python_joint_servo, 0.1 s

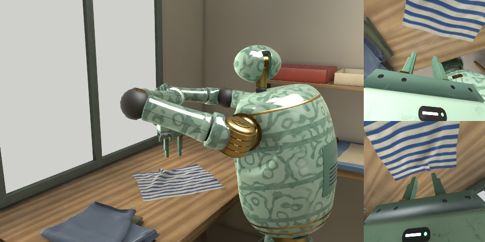R joints 104 20 -82 72 127 -119 -50, 618 -112 174, 0 0 -100, 61 79 0, 36. L joints 127 31 -103 118 136 -97 76, 434 99 201, -1 1 -100, -60 -80 0, 40. Torso joints 196. Base. Camera -349 1257 685, 52 -82 -25, -84 -54 -1
right.servo_j([1.815, 0.343, -1.434, 1.253, 2.214, -2.081, -0.875])
right.gripper.move(0.036)
left.servo_j([2.210, 0.541, -1.791, 2.067, 2.369, -1.695, 1.333])
left.gripper.move(0.040)
torso.move(0.196)
base.move(0.000, 0.000, 0.000)

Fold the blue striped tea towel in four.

right.servo_j([1.822, 0.365, -1.419, 1.224, 2.227, -2.106, -0.930])
right.gripper.move(0.040)
left.servo_j([2.180, 0.402, -1.790, 1.987, 2.335, -1.647, 1.387])
